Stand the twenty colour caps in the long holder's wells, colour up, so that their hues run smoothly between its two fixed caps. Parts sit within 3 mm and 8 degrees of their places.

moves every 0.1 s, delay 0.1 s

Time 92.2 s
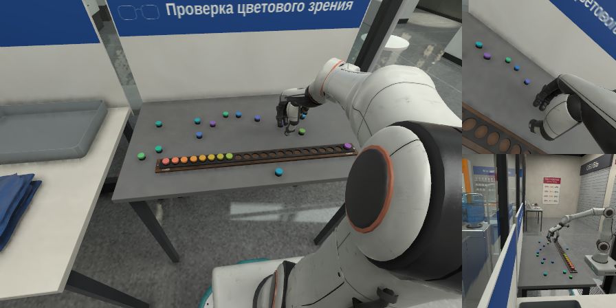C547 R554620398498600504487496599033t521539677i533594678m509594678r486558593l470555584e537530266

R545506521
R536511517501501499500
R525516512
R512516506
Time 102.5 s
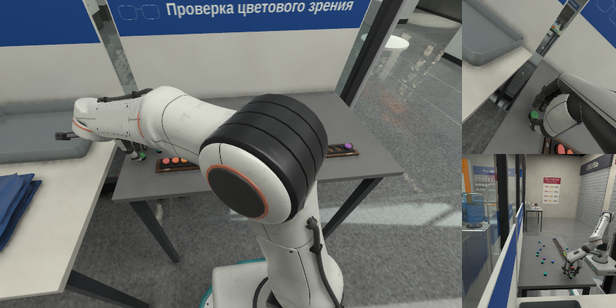C547 R418631373500600504488496599024t521544677i534589679m509590679r486557594l470555585e509537282

Rt500505500i500494500m500494500
Rt500500501
Rt501502499i499500499m500500499
R501500500t501507497i499499498m499499498r500501497l501501497
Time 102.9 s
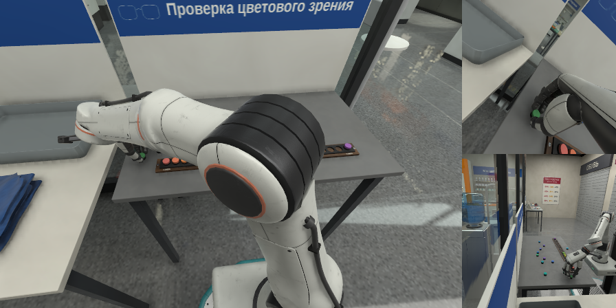C547 R418633373500600504488496599017t521546677i534583679m509585679r486557594l470555585e508537282

Rt501511496i499498498m499498498r500500496l501501496
Rt501509497r500500496
Ri499495499m500496499r500500496l501501496
Rt500507498r500500496
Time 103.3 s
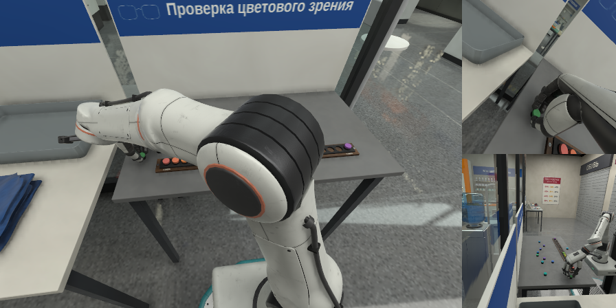C547 R418633373500600504488496599015t522548676i534585677m508585677r486557590l470556581e508537282

Rr500500496l501501497
Rm500496498r499501496l500501497
R501498499
R501490499r499501496l500501497
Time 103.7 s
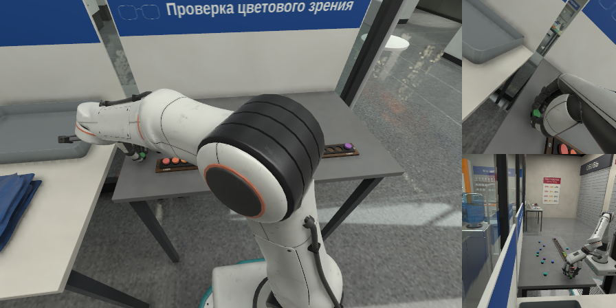C547 R418633373500600504488496599015t521548676i534584678m509585678r486557585l470558577e508537282

R504481500
R517474500i499496499r500501497l500501497
R533474499
R545479499r500502498
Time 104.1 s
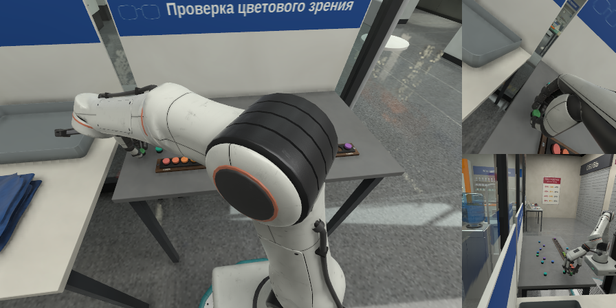C547 R421626373500600504488496599015t521548676i533584678m509585677r486558581l469559574e512535280

R551487499
R554494499
R554498499r499502499
R555499499
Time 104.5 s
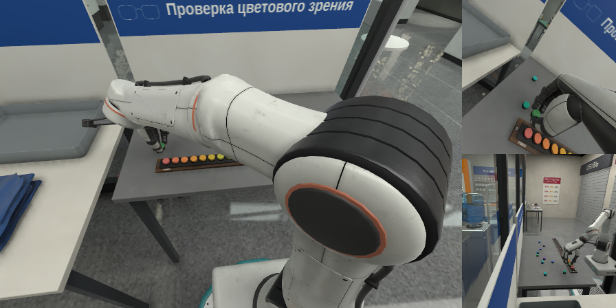C547 R442620373499600505488495599015t521548676i533584678m509585677r486560580l469559572e527531271

R555499499
R555499499
R555500499
R556499499
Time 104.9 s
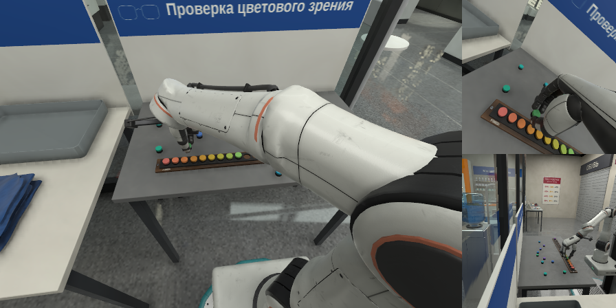C547 R465620373499600504488495599015t521548676i533584678m509585677r485561579l469560572e538530260

R555499499
R555499499
R554500500
R553501500
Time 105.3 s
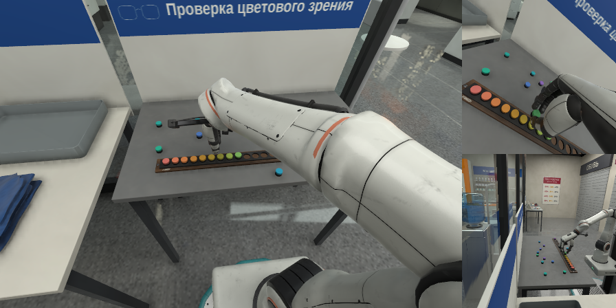C547 R489620372498600505488495599015t521548676i533584678m509585677r485561579l469560572e544532247

R551503499
R542508499
R531512500t499507499
R518514500
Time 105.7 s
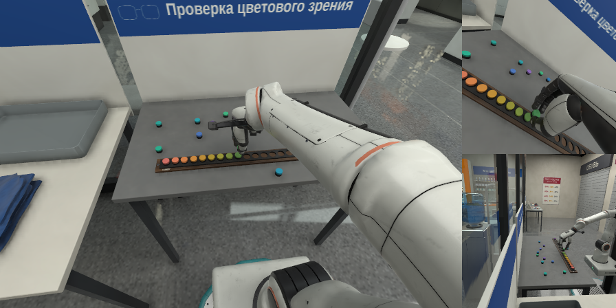C547 R510622372498600505488495599015t521548676i533584678m509585677r485561579l469560572e541534239

R506512500
R501508500
R500502500
Rt501508497i500497499m500497499
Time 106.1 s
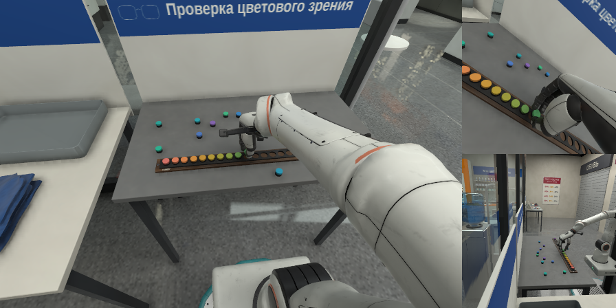C547 R515627372499600504488496599015t520547677i533583678m509585677r485561579l469560572e540533240

hold
hold
R500502500
R499505501
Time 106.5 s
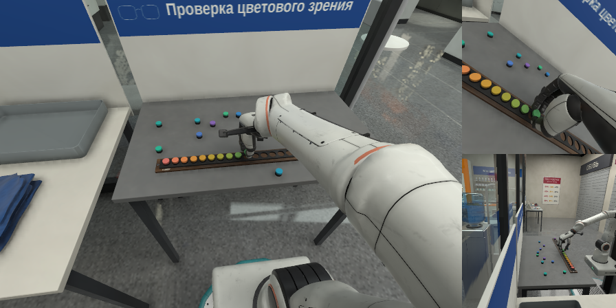C547 R515627372500600504488496599015t520548676i534583678m509585678r485561579l469560572e540533240

R500506501
R500506500
R501505499
R500504499
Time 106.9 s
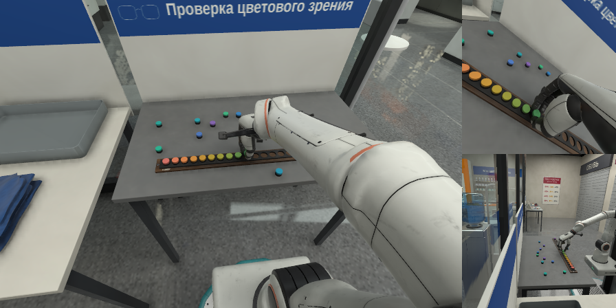C547 R514629373500600504488496599015t520548676i534583678m509585678r485561579l469560572e540533241

R500501500
hold
hold
Rt500504499i500498499m500498499
R501500500500499500500t500499500i500499500m500499500
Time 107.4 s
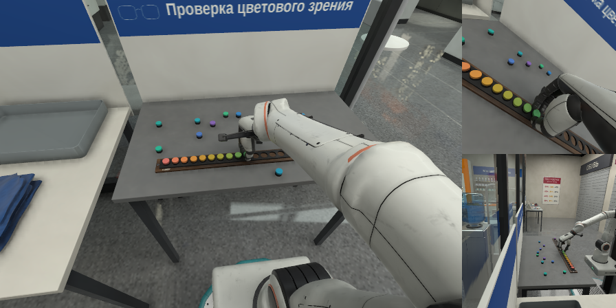C547 R514630373500600504489496599015t520548676i534583678m509585678r485561579l469560572e540533241

R501500500500498500500i500501500m500501500
Rt500499500i500502500m500502500
R500499500500499500500t500498500i500503500m500503500
R500498500500499500500t500497500i500503500m500503500
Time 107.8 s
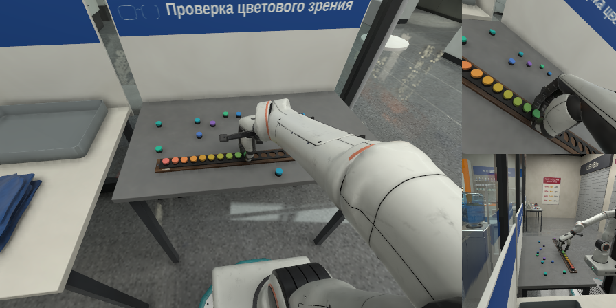C547 R515630373500600504487496599018t520546676i534585678m509587678r485561579l469560572e539533242

R500492500t501494500i500508500m500506500r500498505l501498504
R500484502l500498504
R496479514m500504500r500498510l501497508
R491478529r500498507l500499505
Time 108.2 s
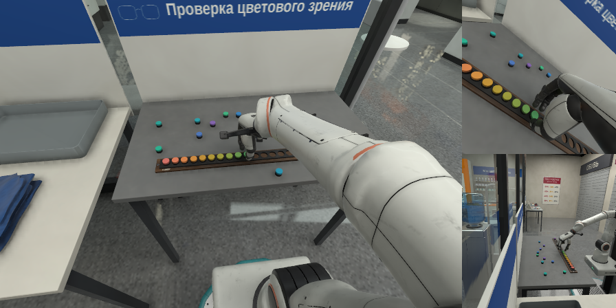C547 R514627373500600505486495599030t521541676i534592678m509593678r486559583l469558575e539533241

R488485541r500500505l500500504
R486492546t500499501r500500503l501500502
R485497548501501501500r500500503l501500502
R485499549l501500502
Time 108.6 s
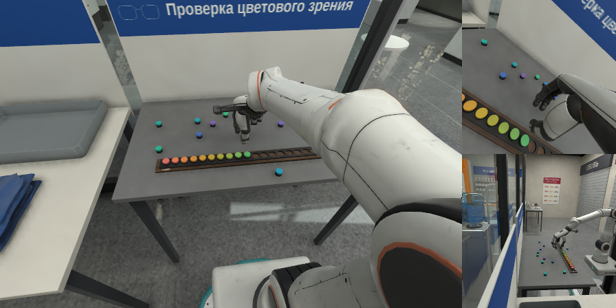C547 R509620389500600503486497599033t521539676i534593678m509594678r486558591l469557581e537530256

R485500549r500499502l500500502
R486500548
R485499549502501500500l501499501
R485500549l501499501
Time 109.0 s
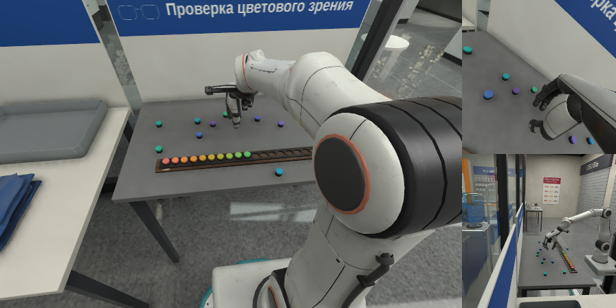C547 R503620410500600503487497599034t521539677i534593678m509594678r486557593l469556584e533531278

R486503547
R487506544
R489512534
R493515524502501501500
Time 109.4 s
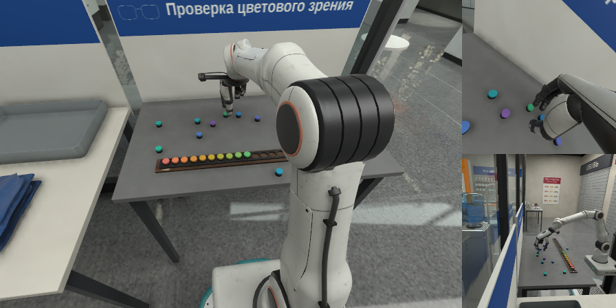C547 R496622430500600503487497599034t521539677i534594678m509594678r486557594l470555585e528538297

R497514512
R500511503
hold
R501501499
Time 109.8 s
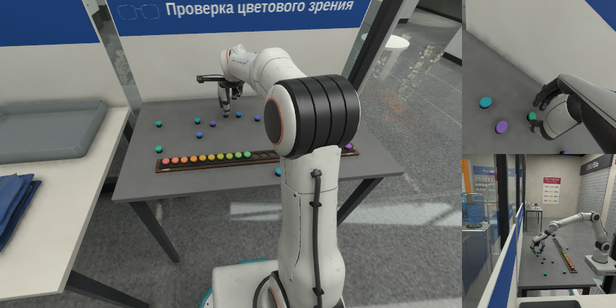C547 R494628437499600503488497599034t521539677i534594678m509594678r486557594l470555585e527541304

hold
hold
R501506499t500504500i499498500m500497500
R501512499t500506500i499496500m500495500
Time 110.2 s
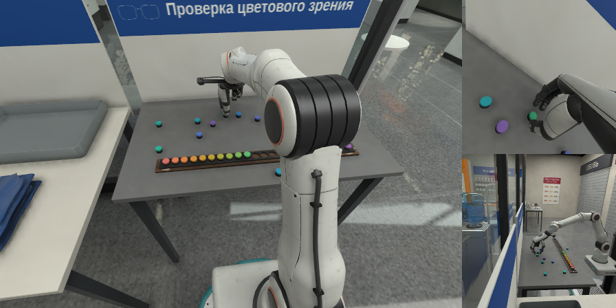C547 R494629437499600504488496599034t521539677i534594678m509594678r486557594l470555585e527541304

R501511499t500506500i500496500
R501505499t500505500i500496500m500495500
R501501499t500505500i500496500m500495500
Rt500505500i500496500m500495500
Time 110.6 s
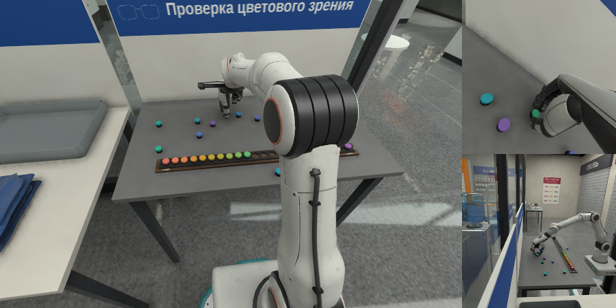C547 R494633437499600504488496599022t521546677i534589678m509589678r486557594l470555585e526541305

Rt500505500i500496500m500495500
R500499499t500502499i500499500m500499500
Rt501506498i499498499m500498499r500501498l500500499
Rt501510497i499497499m500497498r500500496l501500496
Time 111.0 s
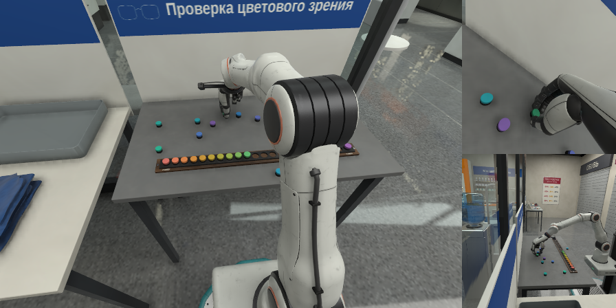C547 R494633437499600504488495599017t521548677i534587678m509585678r486557594l470555585e526541305

Rt501511497i499496499m500496498r500500496
Rt501511497i499495499m500495498r500500496l501501496
Ri499494498r500500496l501501496
Rr500501496
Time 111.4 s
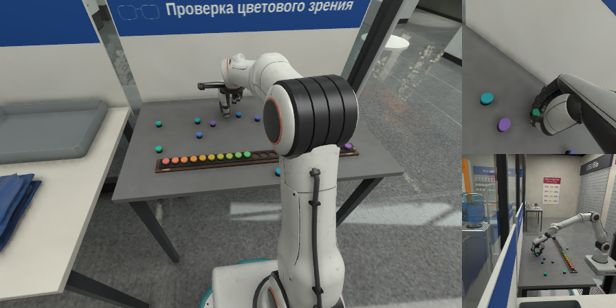C547 R494633437499600504488496599015t521549677i533587678m509585678r486557589l470556580e526541305

R501498499r500501496l500501497
R501491499r500501496l500501497
R502482497
R507474486r500501496l500501497
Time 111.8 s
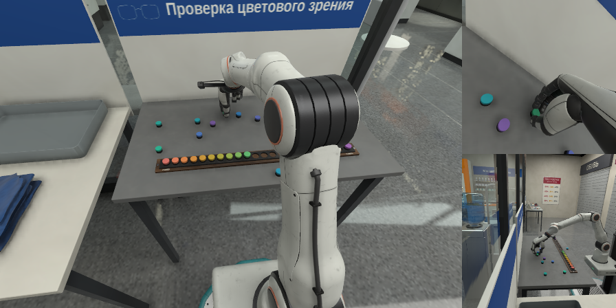C547 R494631437499600504488495599015t521549677i533586678m509585678r486558584l470557576e527541305

R513472472
R518477461
R520486455r499502499l500501499
R522494451
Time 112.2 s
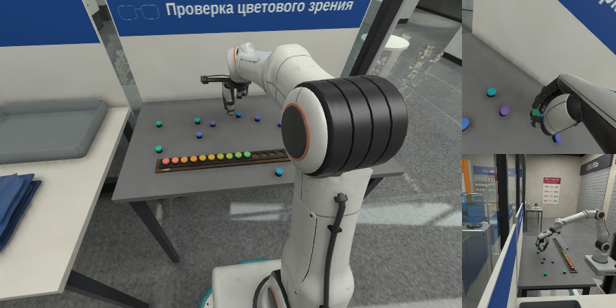C547 R500621425499600505488494599015t521549677i533586678m509585678r486558581l469558573e530536293

R522497450
R522500450r500502499
R522500450
R522500451
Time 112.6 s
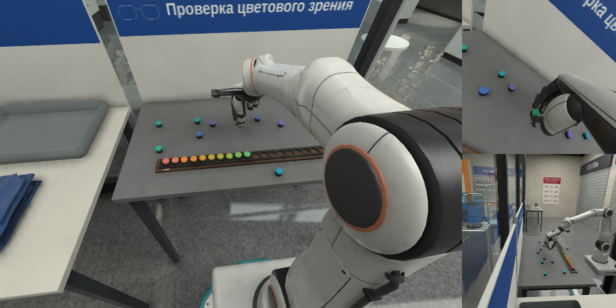C547 R509620403499600506488494599015t521549677i533586678m509585678r486561580l469559572e535531271

R522500452
R521501453
R521504455
R517509463
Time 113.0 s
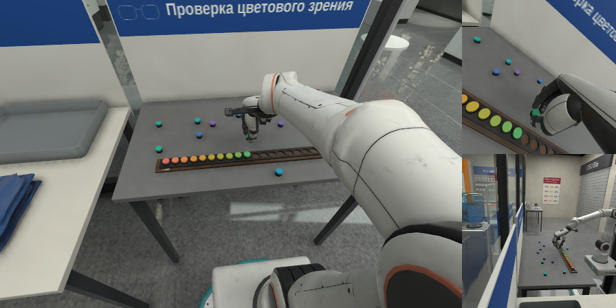C547 R519620383499600506488494599015t521549677i533586678m509585678r486561579l469559572e537531250

R512514473
R507514486
R503512496
R500507500
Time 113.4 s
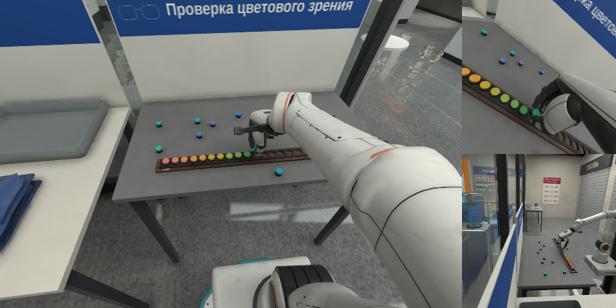C547 R523626373499600506488494599015t521549677i533586678m509585678r486561579l469559572e537534239

hold
hold
hold
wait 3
R500500500
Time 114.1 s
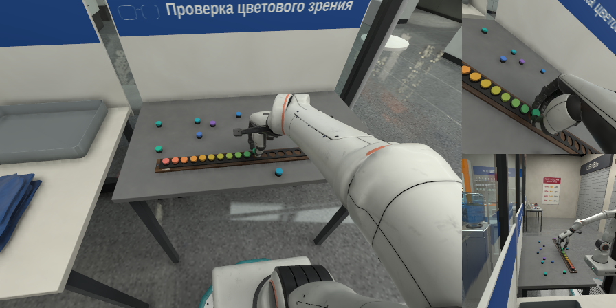C547 R523627373499600505488495599015t521549677i533586678m509585678r486561579l469559572e537533240

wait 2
R501500500
Rt500510497i500495499
R501502500
R500506500
R500508499
R500507499
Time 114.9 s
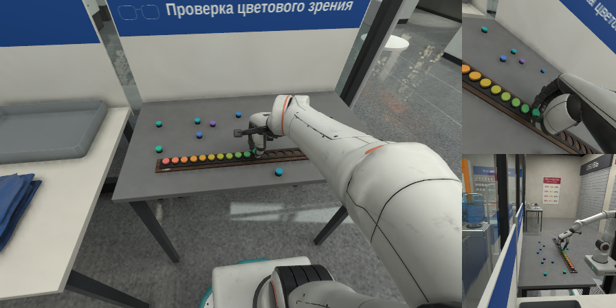C547 R523628373499600504488495599015t521549677i534586678m509585678r486561579l469559572e537533240

R500505500
hold
R501500500
hold
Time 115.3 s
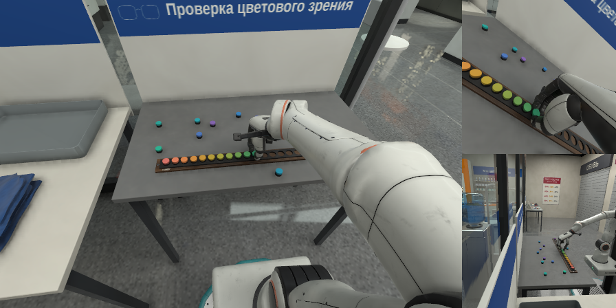C547 R523631373499600504488496599015t521549677i534586678m509585678r486561579l469559572e537533241

hold
R500499500500501500500t500505499i499498499m500497499
Rt500499500i500499500m500499500
R500500500500501500500i500501500m500501500
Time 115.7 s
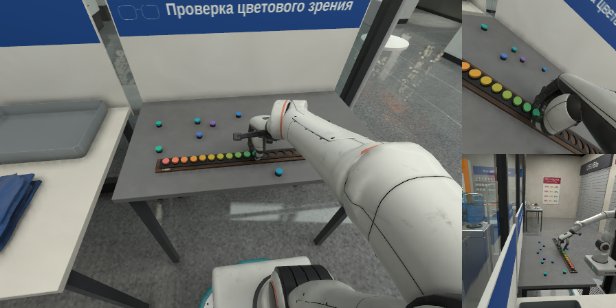C547 R523630373499600504489495599016t521549677i534586678m509585678r486561579l469559572e537533241

R500500500500501500500t500499500i500502500m500502500
R501500500500501500500t500499500i500503500m500503500
R501499500500502500500t500498500i500503500m500503500
Rt500492500i500507500m500507500r500497504l501498503
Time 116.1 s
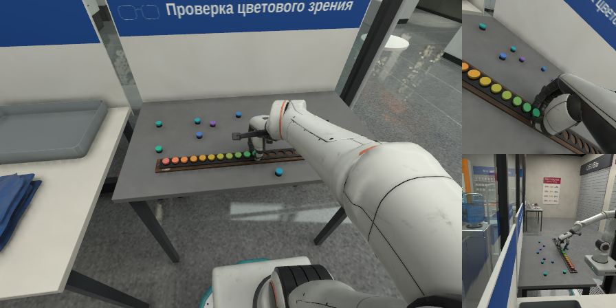C547 R523631373499600504491496599020t521547677i534589678m509587678r486561579l469559572e537533241

R500498500500501500500i500505500r500496505l501496505
R500492500r500498509l501497507
R498484500r500499506
R485479501
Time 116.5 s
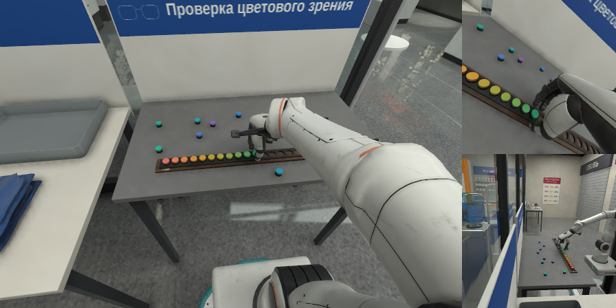C547 R523628373499600505492495600033t521540677i534594678m509594678r486558587l469555579e537533240

R469478503r500500503l501500502
R456483504500499499500r500500503l501500502
R452493505r500500503l500500503
R448498505r500500503
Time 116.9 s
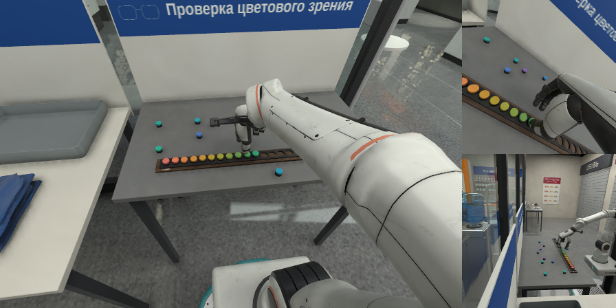C547 R508620375500600505492495600033t521539677i534594678m509594678r486558591l470555582e541533241

R448500505500499501500l500500502
R448500505l501500502
R448500505
R448500505
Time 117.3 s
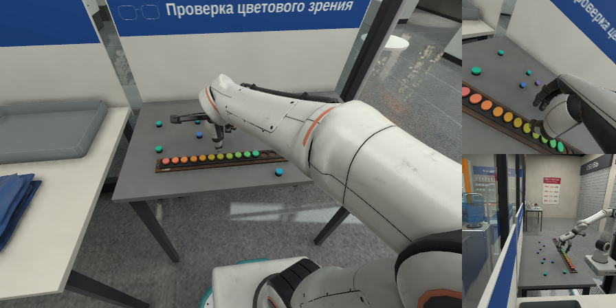C547 R486620377501600505491495600034t521539677i534594678m509594678r486558594l470555584e542531252

R450500505500499501500
R450500505
R449499505
R449499504500499502500
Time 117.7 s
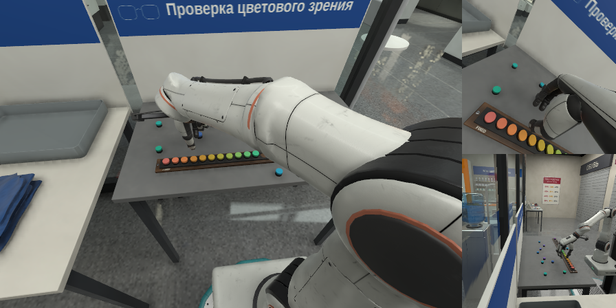C547 R463620379501600504491496599034t521539677i534594678m509594678r486558594l470555585e535530265

R450500504
R452503505500499501500
R454507505
R465512503501499501500
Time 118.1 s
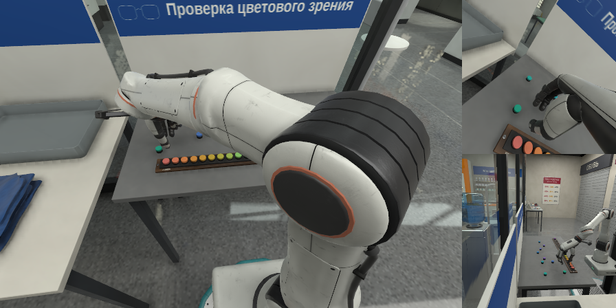C547 R441621381501600504490496599034t521539677i534594678m509594678r486558594l470555585e523532276

R476515502
R489514501
R498511500500499501500
R502506499
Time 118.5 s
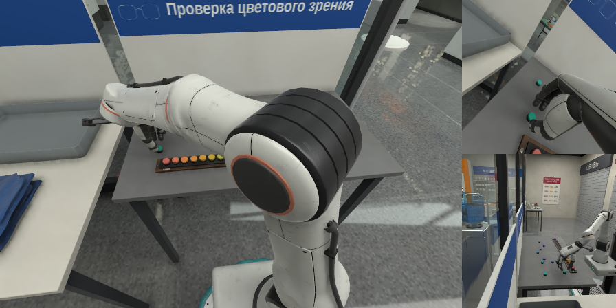C547 R432628382501600504489496599034t521539677i534594678m509594678r486558594l470555585e515535282

hold
hold
hold
hold
hold
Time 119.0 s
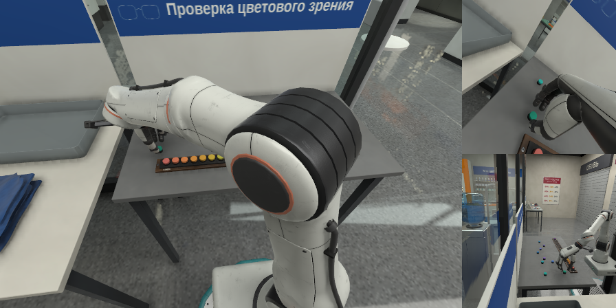C547 R432629382500600504489496599034t521539677i534594678m509594678r486558594l470555585e515535282

R502498499
hold
hold
hold
R501506500t500504500i499496500m500497500
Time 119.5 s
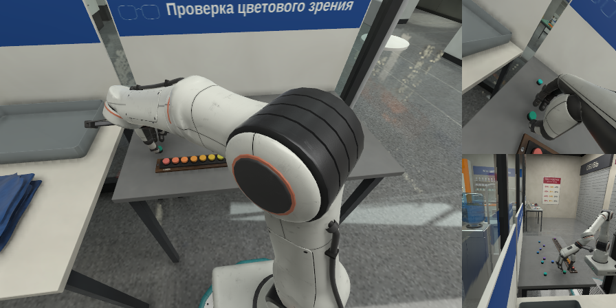C547 R432628382500600504489496599034t521539677i534594678m509594678r486558594l470555585e515535282

R501512500t500506500i499494500m500494500
R501511499i500494500
R501505499t500505500i500494500m500494500
Rt500505500i500494500m500494500
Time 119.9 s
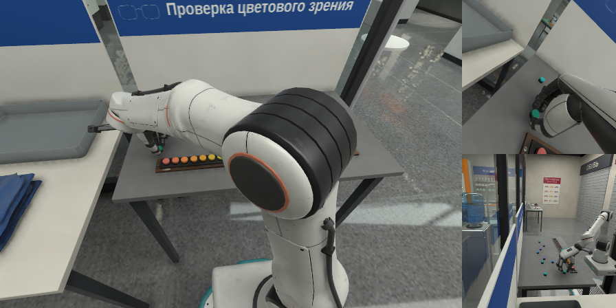C547 R432633382500600504489496599022t521545677i534588678m509588678r486558594l470555585e514535282

R501500500t500505500i500494500m500494500
Rt500500499i500499500m500498500
Rt501505498i499497498m500498498l500500499
Rt501509497i499496498m499497498r500500496l500500497
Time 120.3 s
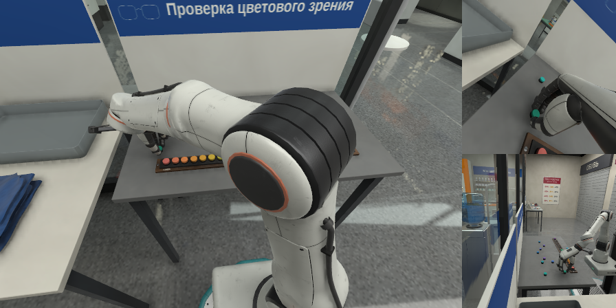C547 R432633382500600504489496599017t521546677i534585679m509584679r486558594l470555585e514535282

Rt501512497i499495498m499496498l501500496
Rr500500496l501501496
Rr500500496l501501496
Ri499494498r500500496l501501496
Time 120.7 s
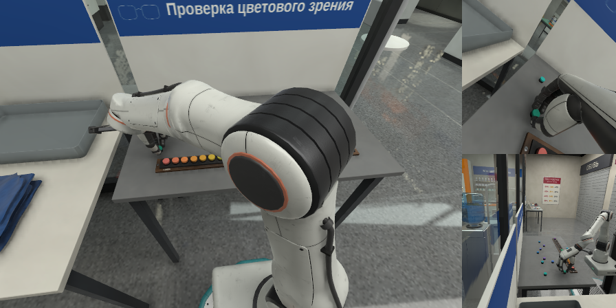C547 R432633382500600504489496599015t521548676i534585678m508584678r486558589l470556580e514535283

Rr500501496
R501497499r499501496l500501497
R501490499
R503481499r499501496l500501497
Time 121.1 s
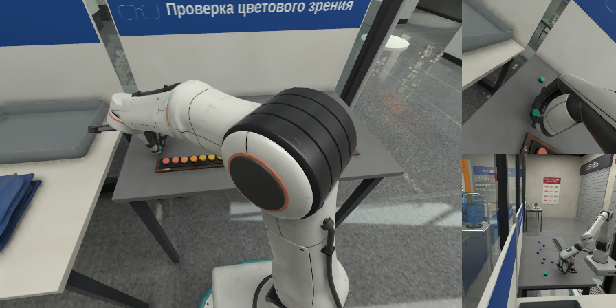C547 R432632382500600504489496599015t521548676i534584678m508584678r486558584l470557576e514535282

R518474498
R534472497r500501497l500501498
R547478496
R553488495r500502498l500501499
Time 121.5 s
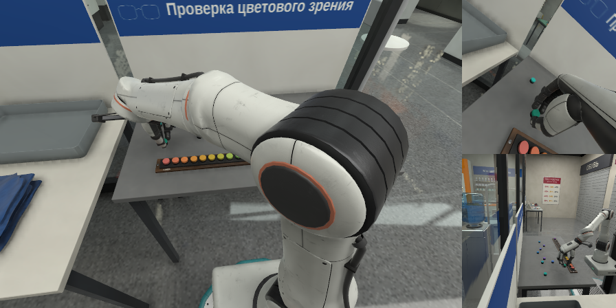C547 R442622381500600505488495599015t521548676i534584678m508584678r486559581l469559573e521533278

R556495495
R557498495
R556499496
R556500496
